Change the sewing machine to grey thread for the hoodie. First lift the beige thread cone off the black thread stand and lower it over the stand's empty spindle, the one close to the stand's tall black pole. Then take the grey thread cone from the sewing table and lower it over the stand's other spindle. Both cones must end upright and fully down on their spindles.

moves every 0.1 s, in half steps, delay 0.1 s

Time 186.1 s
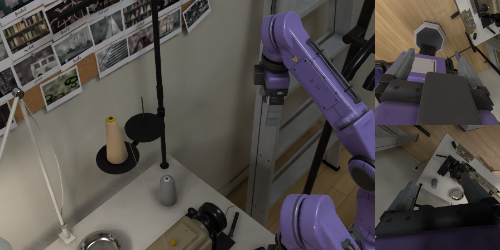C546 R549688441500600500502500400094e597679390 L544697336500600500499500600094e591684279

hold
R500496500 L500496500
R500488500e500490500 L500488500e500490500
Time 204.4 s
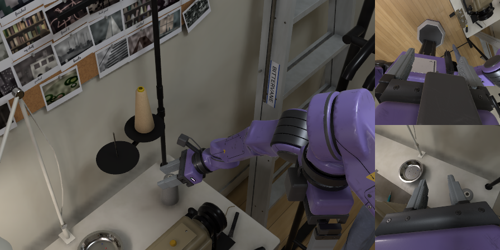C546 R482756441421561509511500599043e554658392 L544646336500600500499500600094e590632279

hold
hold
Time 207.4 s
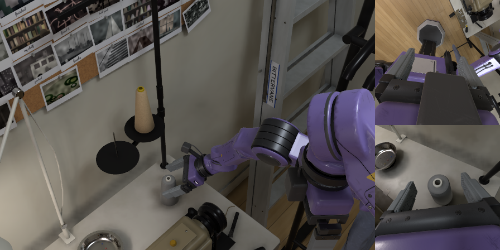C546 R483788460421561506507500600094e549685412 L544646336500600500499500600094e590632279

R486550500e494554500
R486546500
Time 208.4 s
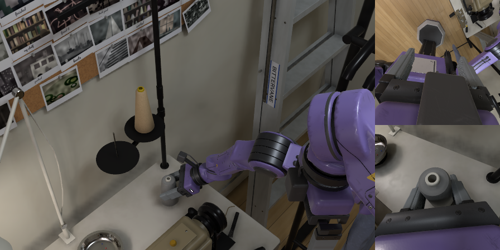C546 R480797460421561506507500600052e548697413 L544646336500600500499500600094e590633279

hold
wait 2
R501468499
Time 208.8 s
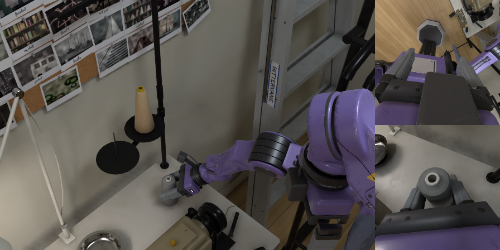C546 R480797460421561506507500600052e548697413 L544646336500600500499500600094e590633279

R504436496
R503408483e501410477
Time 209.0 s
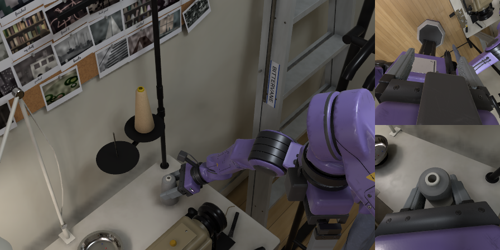C546 R481795460421561506507500600052e548695413 L544646336500600500499500600094e590633279

R505400468500502500500e502404465
R506394451e504400449
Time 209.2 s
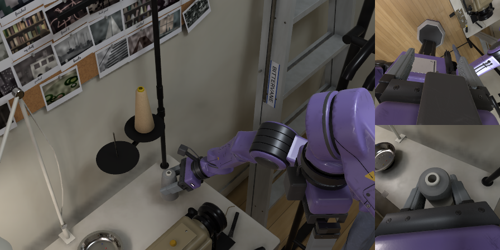C546 R481786458421561506507500600052e549687412 L544646336500600500499500600094e590633279

R504392441500504500500e511396439
R502392435e520398434
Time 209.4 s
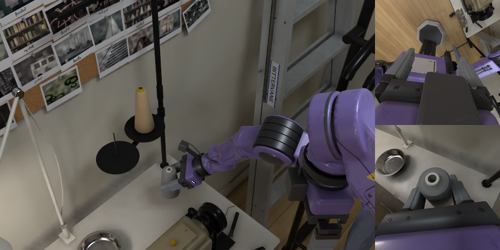C546 R482776453421561507508500600052e549678407 L544646336500600500499500600094e590633279

R500394434500504500500e527404433
R500394436e534410432
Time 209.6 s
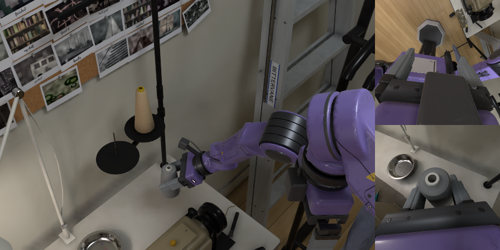C546 R482767447421561508510500600052e550668401 L544646336500600500499500600094e590632279

R500390439500504500500e541414430
R493386449e548422438
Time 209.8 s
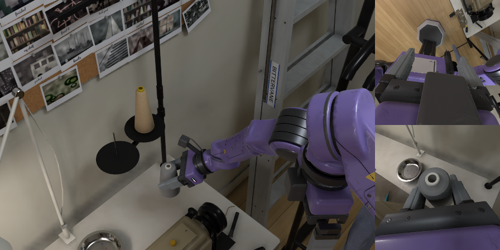C546 R482757441421561509511500599052e553660394 L544646336500600500499500600094e590632279

R485382461500504500500e554430449
R474382481e555440470
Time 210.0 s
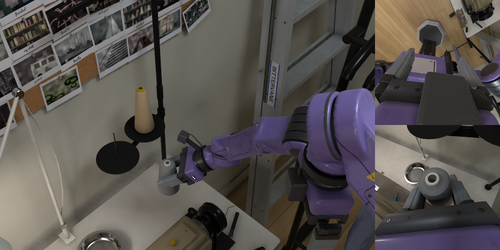C546 R481747437421561510512500599052e558652388 L544646336500600500499500600094e590632279

R466380499e551450487
R460382513499502501500e544460503
